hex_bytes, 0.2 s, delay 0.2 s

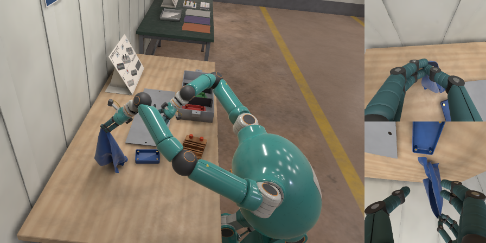R -73 883 1178, -67 71 -22, 31 0 -95, 59, tips 0 -39 145, 12 37 146, -12 38 147. L -265 806 1046, -69 70 16, 21 -1 98, 0, tips 0 5 145, 12 -3 148, -12 -5 146. Base. Camera 1087, 5 58 81, 100 -8 0

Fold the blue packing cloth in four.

80080080080080080086E800800800800800800800800800800800800800800800FFF800800800800800800800800800800800800
